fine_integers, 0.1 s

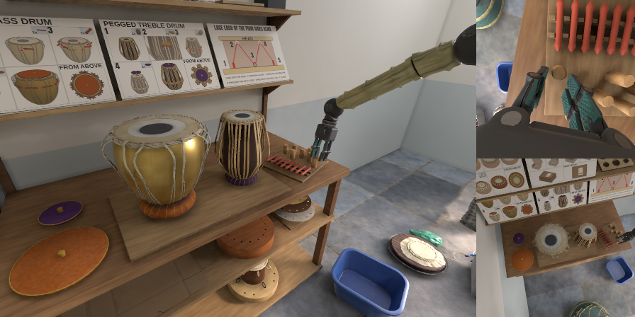R 811 -581 67, 3 20 -98, 98 -17 0, 38. Base. Camera 347 424 581, 63 -62 -46, -70 -72 1
81109,-58099,6718,-22955,-19240,-2362,3752,0,0,0

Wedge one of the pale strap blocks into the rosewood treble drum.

81043,-58133,6735,-22957,-19241,-2361,1351,-11,0,0
